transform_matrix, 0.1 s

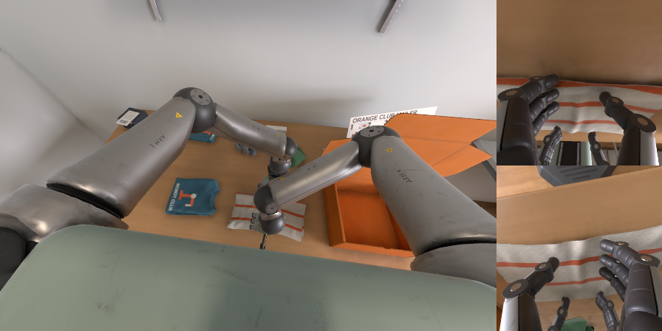R 295 -44 852, 17 -1 -99, 8 100 0, 58, tips 0 -39 145, 23 37 147, 0 37 146, -23 37 147. L 418 -54 851, -17 2 -98, -8 -100 -1, 58, tips 0 39 145, 23 -37 146, 0 -37 147, -23 -37 147. Base. Head 7 57. Camera 125 9 1564, 53 7 -84, 13 -99 0
right matrix: -0.983 0.078 0.169 0.295 0.078 0.997 -0.008 -0.044 -0.169 0.005 -0.986 0.852; gripper: 0.058; thumb: 0.000 -0.039 0.145; index: 0.023 0.037 0.147; middle: 0.000 0.037 0.146; ring: -0.023 0.037 0.147
left matrix: 0.982 -0.078 -0.174 0.418 -0.076 -0.997 0.020 -0.054 -0.175 -0.007 -0.985 0.851; gripper: 0.058; thumb: 0.000 0.039 0.145; index: 0.023 -0.037 0.146; middle: 0.000 -0.037 0.147; ring: -0.023 -0.037 0.147
base: 0.000 0.000 0.000
head: 0.129 0.999

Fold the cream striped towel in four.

right matrix: -0.988 0.079 0.133 0.297 0.079 0.997 -0.004 -0.043 -0.132 0.006 -0.991 0.848; middle: 0.000 0.037 0.147
left matrix: 0.980 -0.078 -0.183 0.419 -0.076 -0.997 0.019 -0.054 -0.184 -0.005 -0.983 0.847; gripper: 0.059; ring: -0.023 -0.038 0.147
head: 0.130 0.998
